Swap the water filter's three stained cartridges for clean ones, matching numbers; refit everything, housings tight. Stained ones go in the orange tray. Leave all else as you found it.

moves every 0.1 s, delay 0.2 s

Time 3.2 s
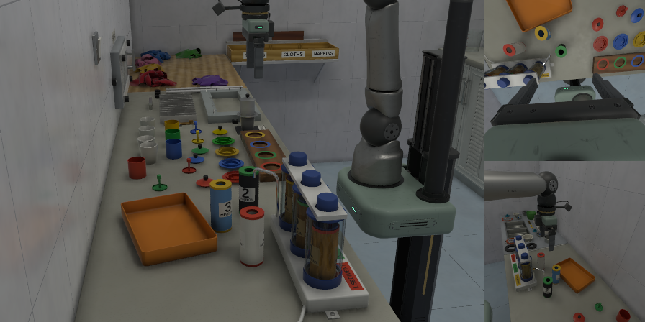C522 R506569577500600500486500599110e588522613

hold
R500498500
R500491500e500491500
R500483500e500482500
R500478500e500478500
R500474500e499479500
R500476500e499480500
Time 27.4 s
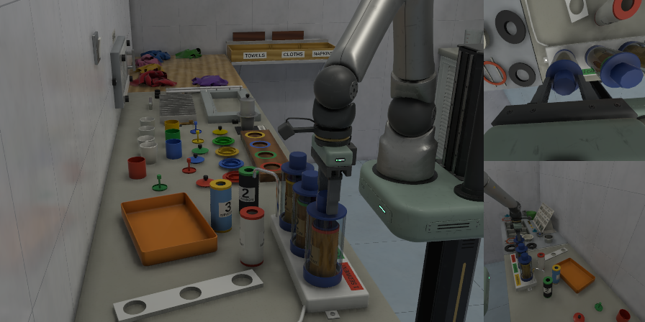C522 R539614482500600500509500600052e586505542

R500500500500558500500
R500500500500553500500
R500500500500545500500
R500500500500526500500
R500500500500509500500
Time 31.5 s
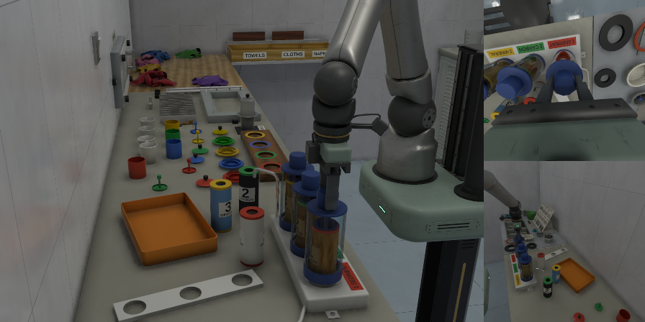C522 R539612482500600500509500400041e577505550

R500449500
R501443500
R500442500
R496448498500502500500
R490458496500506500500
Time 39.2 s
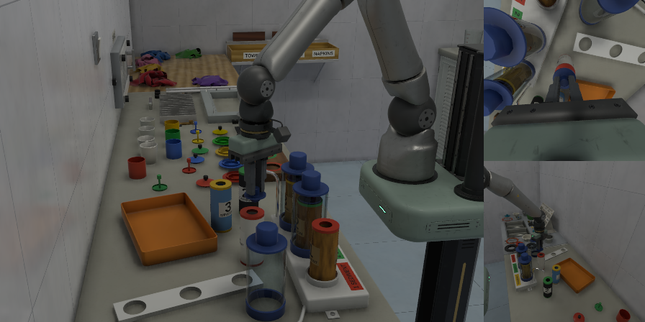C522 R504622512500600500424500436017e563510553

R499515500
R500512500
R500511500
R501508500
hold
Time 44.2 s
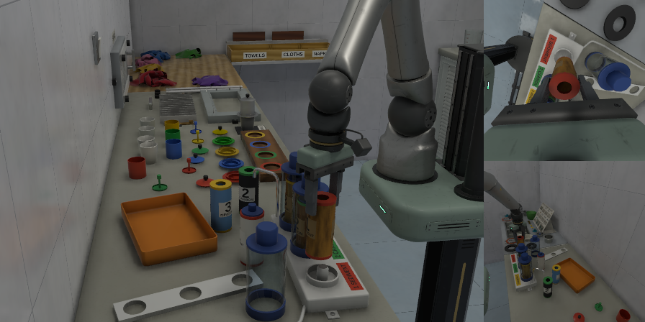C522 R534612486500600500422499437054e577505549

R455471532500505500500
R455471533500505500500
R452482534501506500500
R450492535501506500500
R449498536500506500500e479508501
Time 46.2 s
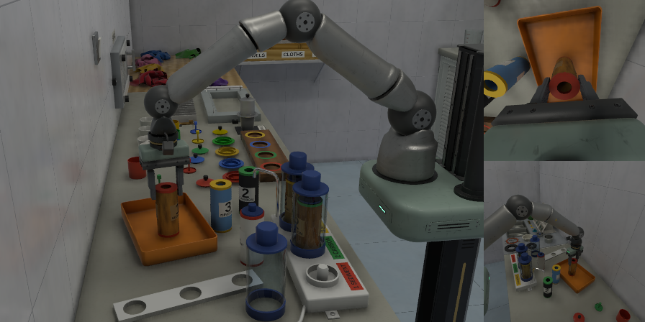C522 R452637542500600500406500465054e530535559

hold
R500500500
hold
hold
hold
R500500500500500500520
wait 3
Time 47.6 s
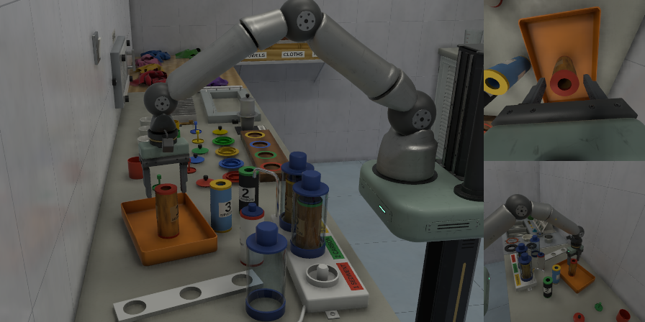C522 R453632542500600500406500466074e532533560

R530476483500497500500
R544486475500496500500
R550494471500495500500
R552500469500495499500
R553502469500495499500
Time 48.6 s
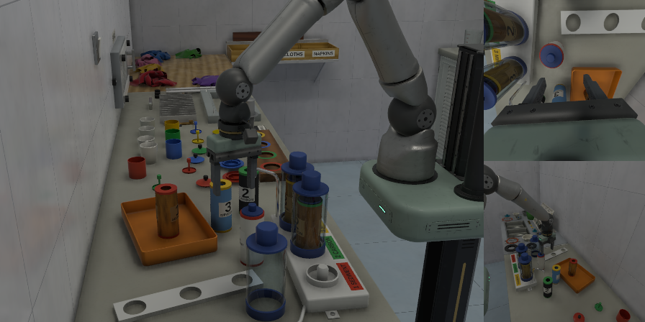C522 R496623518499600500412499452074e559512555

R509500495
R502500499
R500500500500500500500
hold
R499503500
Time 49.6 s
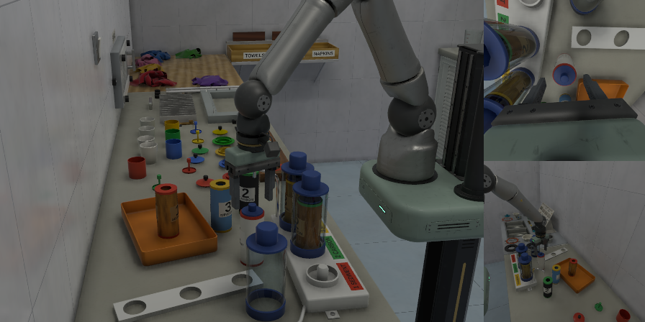C522 R504631513500600500413500450074e559512552

R500516500
R500507500
hold
hold
R500500500500500500470
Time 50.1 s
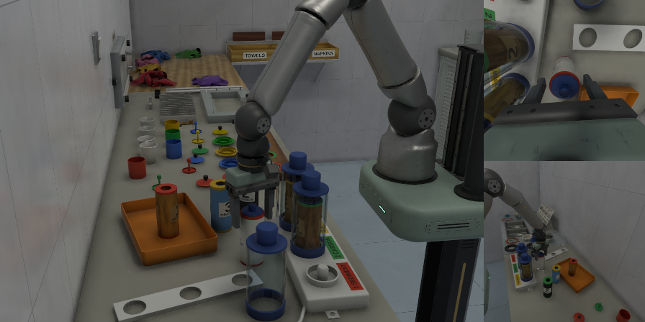C522 R504639513500600500413500450074e555515550

hold
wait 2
R500499500
R500491500e507496498
R500481499e512492501
R504474490
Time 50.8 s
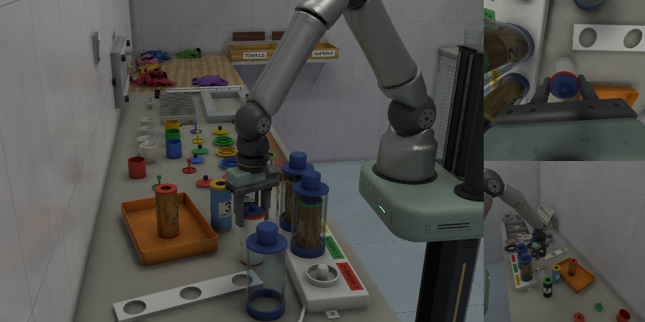C522 R504639513500600500413500450054e556515549

R507472480
R516475466
R525479456
R534481454
R541482459
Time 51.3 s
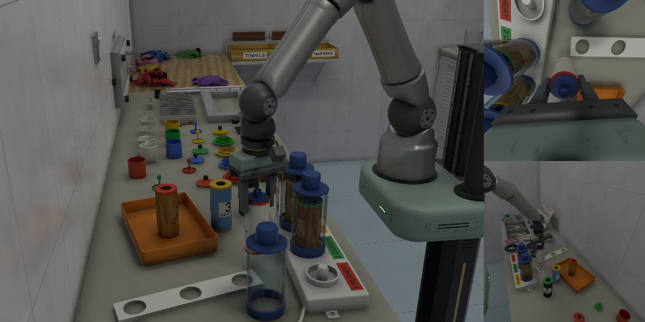C522 R509625502500600500413500450054e565511547

R547487467
R550493475
R542498484
R531501491
R516501497
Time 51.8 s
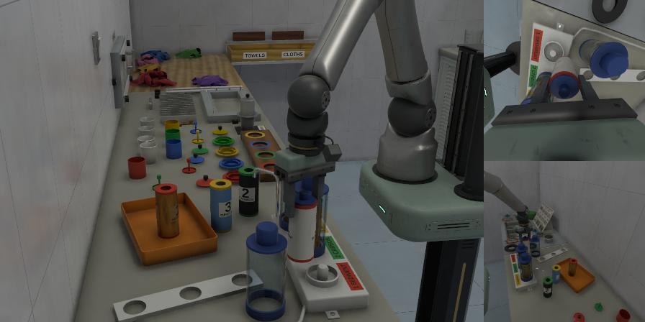C522 R533618484500600500413500450054e576507544

R505500499
hold
R500500500
hold
R499505500
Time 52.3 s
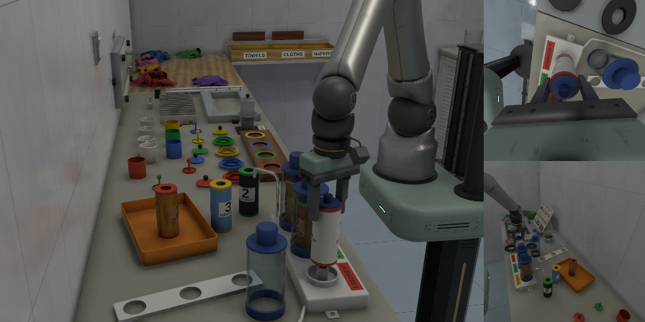C522 R539619482500600500413500450054e578506544

R499512500
R499516501
R500516501
R500515500
R500516500
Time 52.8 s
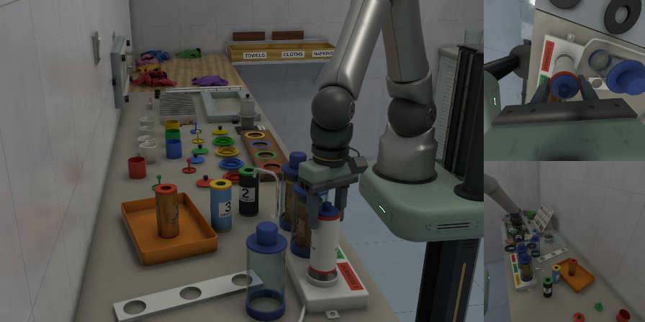C522 R539625482500600500413500450054e575508542

R500518500
R500517500
R500512500
R500507501
R500504501
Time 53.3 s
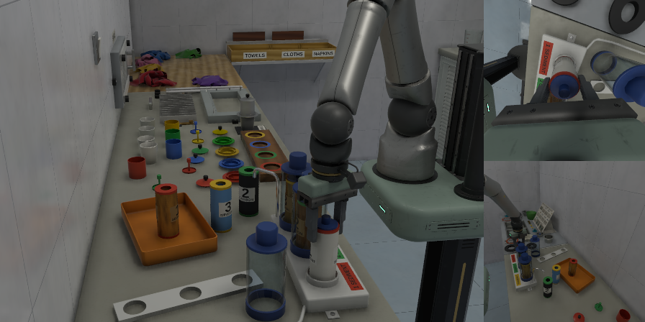C522 R539630482500600500413500450054e572510539

R500501501
hold
R500500501
hold
hold
R500501500501500500517
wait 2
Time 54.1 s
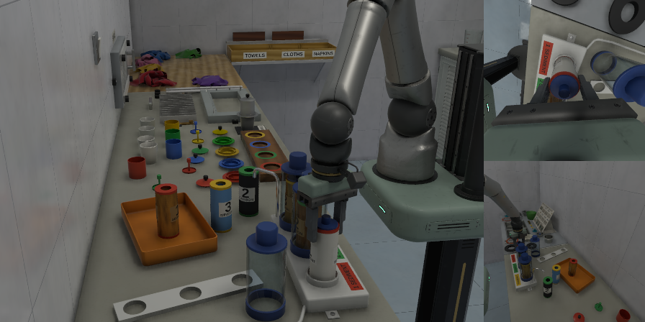C522 R539630482500600500413500450054e573510539

hold
R500496500
R500488500
R500477500
R500466500
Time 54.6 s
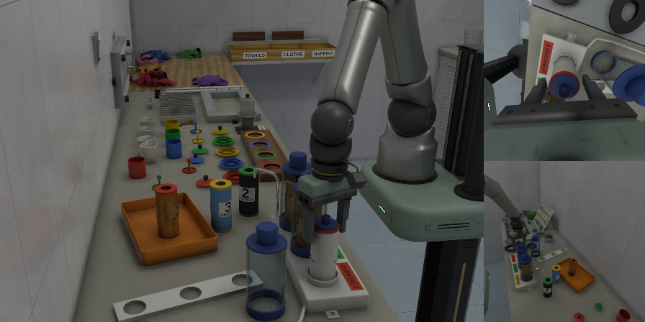C522 R539628483500600500413500450071e574509540

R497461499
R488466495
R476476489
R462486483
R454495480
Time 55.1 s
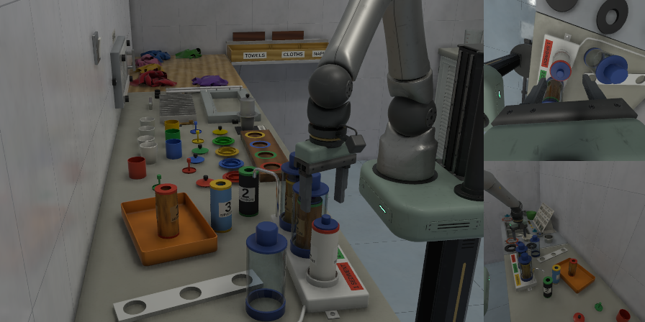C522 R535612481500600500413500450071e578506546

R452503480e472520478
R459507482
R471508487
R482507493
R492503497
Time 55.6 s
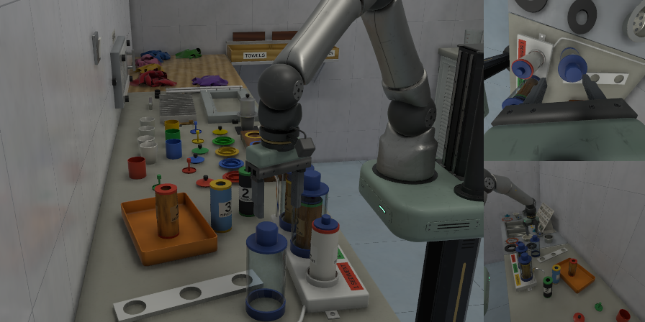C522 R512612470501600501413501450071e563516535

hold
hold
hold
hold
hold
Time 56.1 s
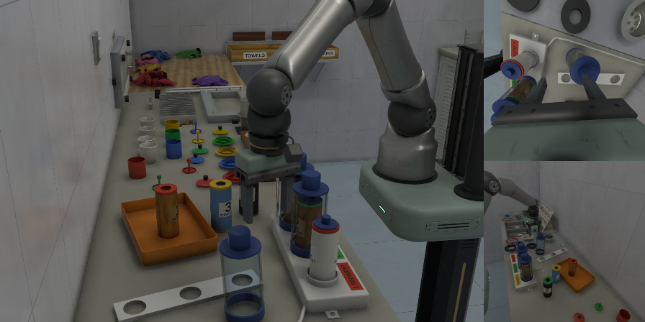C522 R509612469500600500413500450071e561518534

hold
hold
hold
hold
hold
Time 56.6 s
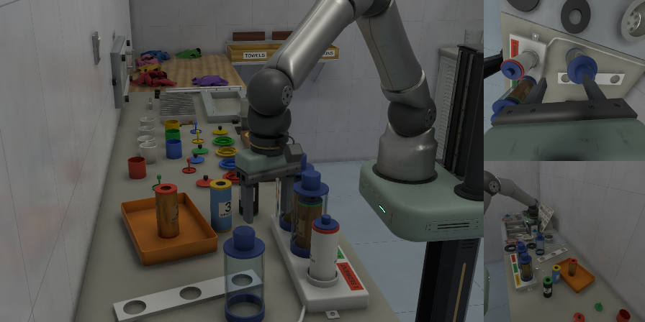C522 R510612469500600500413500450071e561518534

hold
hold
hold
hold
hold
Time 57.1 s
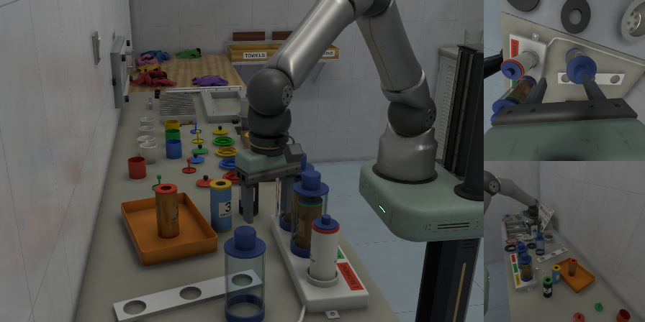C522 R510612469500600500413500450071e561518534

R493496498500500500490
R485494494
R477499491
R475508490
R483521494
R494529498
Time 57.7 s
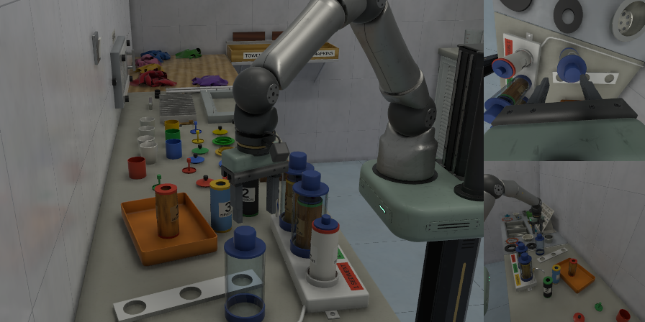C522 R501612466500600500413500450061e556523530

R500526500
R500519500
R500510500
hold
hold
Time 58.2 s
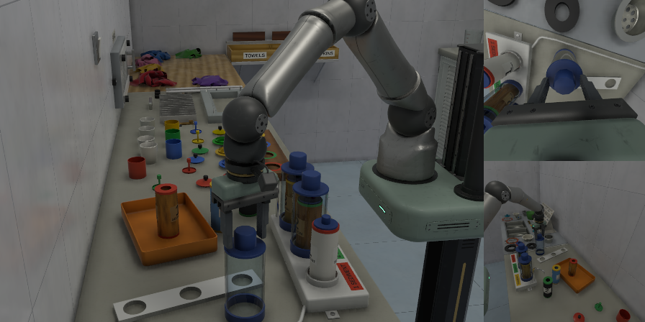C522 R499624465500600500413500450061e553527528

hold
R500500500500500500471
hold
hold
hold
R500494500
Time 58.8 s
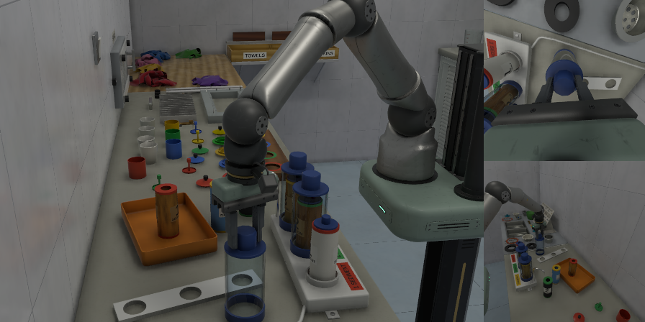C522 R499624465500600500413500450041e552527528

R500484500
R504470501499497500500
R511456504499492500500
R518447508500488501500
R522444509500486500500
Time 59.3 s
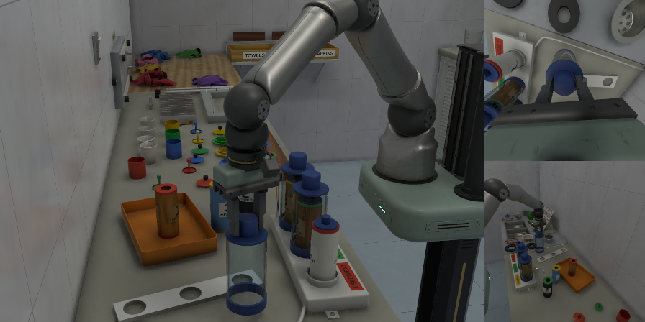C522 R501612466500600500416500445041e556522532

R523444509500484500500
R524445510500483500500
R529449512500480500500
R536457515500475500500
R543471518501470500500
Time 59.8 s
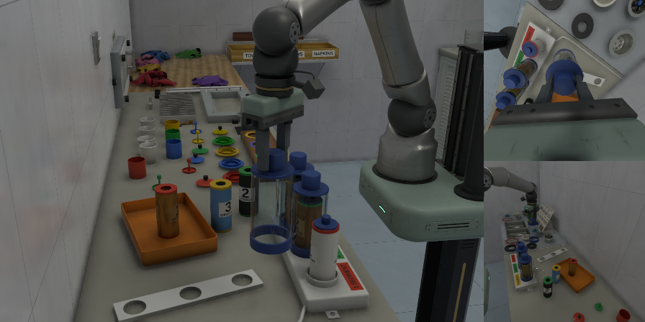C522 R515582472500600499438499422041e569510544

R548488520501466500500
R544498518500469500500
R533501514500477499500
R520501508500486499500
hold
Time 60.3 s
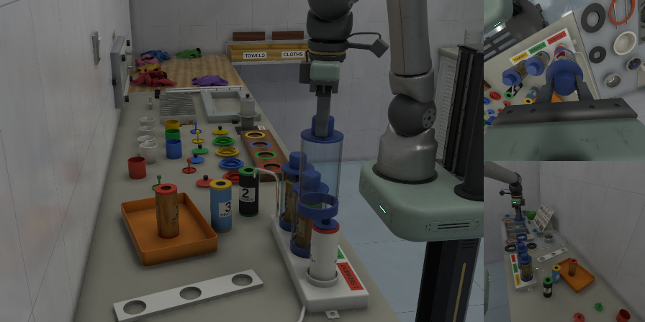C522 R538575482500600500488500401041e586501557

hold
hold
hold
hold
R500510501
R500524501
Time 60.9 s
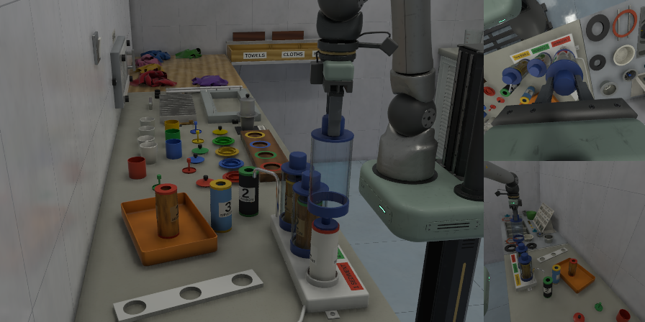C522 R539575482500600500493500400041e588501557

R499537500
R499545500
R500549500
R500548500
R500543500e488507487
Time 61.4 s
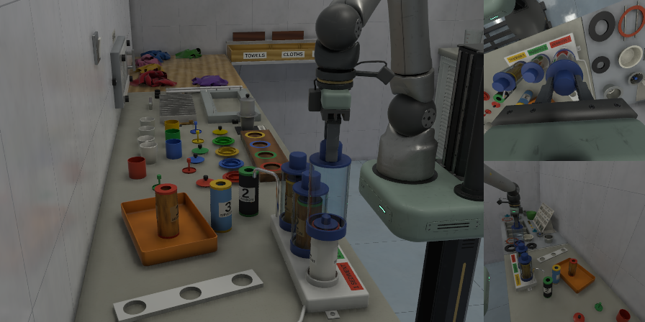C522 R539590483500600500493500400041e584502555

R500535501
R501523500
R500514501501503500500
R500507500500519500500
R500503500500537500500
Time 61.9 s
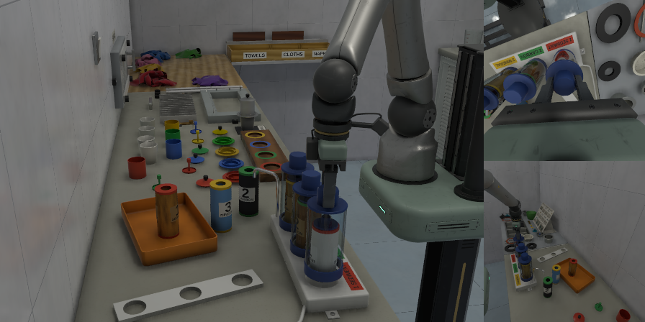C522 R539612483500600500492500400041e577505549

R501502501500550500500
R501502501500556500500
R500502501500559500500
R500502501500559500500
R500502501500559500500
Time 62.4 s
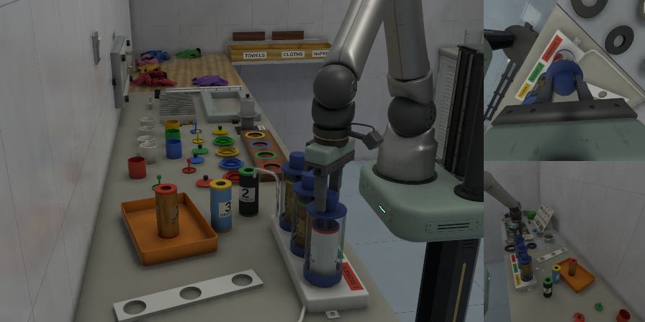C522 R539613482500600500422500437041e580505546

R500502501500559500500
R500502501500559500500
R500502501500559500500
R500502501500560500500
R500502501500560500500
